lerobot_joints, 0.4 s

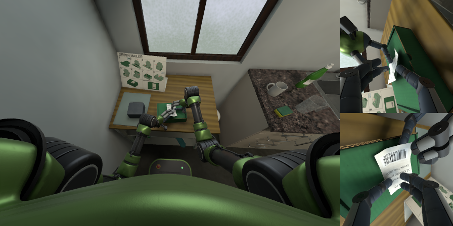R joints -14 14 90 2 -103 -70, 546 -13 97, 7 67 -74, 7 74 67, 16, tips 0 -17 146, 12 16 146, -12 16 146. L joints -16 -15 115 10 -81 -28, 471 26 105, 63 -62 -47, -33 33 -88, 32, tips 0 8 146, 12 -41 147, -12 -40 147. Torso joints 678. Base. Camera 94 3 864, 47 2 -88, 4 -100 0
{"right_j1.pos": -13.7, "right_j2.pos": 13.9, "right_j3.pos": 90.0, "right_j4.pos": 1.8, "right_j5.pos": -102.7, "right_j6.pos": -70.3, "right_grip.pos": 13, "right_thumb_x.pos": 0.0, "right_thumb_y.pos": -17.1, "right_thumb_z.pos": 145.7, "right_index_x.pos": 11.5, "right_index_y.pos": 16.0, "right_index_z.pos": 146.3, "right_middle_x.pos": -11.5, "right_middle_y.pos": 15.8, "right_middle_z.pos": 146.4, "left_j1.pos": -16.4, "left_j2.pos": -14.7, "left_j3.pos": 115.0, "left_j4.pos": 10.2, "left_j5.pos": -80.7, "left_j6.pos": -27.7, "left_grip.pos": 25, "left_thumb_x.pos": 0.0, "left_thumb_y.pos": 8.3, "left_thumb_z.pos": 145.9, "left_index_x.pos": 11.5, "left_index_y.pos": -40.6, "left_index_z.pos": 147.2, "left_middle_x.pos": -11.5, "left_middle_y.pos": -40.4, "left_middle_z.pos": 146.7, "t1.pos": 677.5, "forward.pos": 0.0, "left.pos": 0.0, "turn_left.pos": 0.0}

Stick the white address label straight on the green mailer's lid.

{"right_j1.pos": -13.7, "right_j2.pos": 13.9, "right_j3.pos": 88.8, "right_j4.pos": 1.9, "right_j5.pos": -102.0, "right_j6.pos": -70.2, "right_grip.pos": 29, "right_thumb_x.pos": 0.0, "right_thumb_y.pos": -37.4, "right_thumb_z.pos": 149.5, "right_index_x.pos": 11.5, "right_index_y.pos": 15.9, "right_index_z.pos": 146.0, "right_middle_x.pos": -11.5, "right_middle_y.pos": 16.2, "right_middle_z.pos": 146.4, "left_j1.pos": -12.0, "left_j2.pos": -18.3, "left_j3.pos": 120.2, "left_j4.pos": 11.6, "left_j5.pos": -83.1, "left_j6.pos": -31.7, "left_grip.pos": 25, "left_thumb_x.pos": 0.0, "left_thumb_y.pos": 7.6, "left_thumb_z.pos": 145.2, "left_index_x.pos": 11.5, "left_index_y.pos": -41.0, "left_index_z.pos": 147.2, "left_middle_x.pos": -11.5, "left_middle_y.pos": -40.8, "left_middle_z.pos": 146.8, "t1.pos": 676.9, "forward.pos": 0.0, "left.pos": 0.0, "turn_left.pos": 0.0}
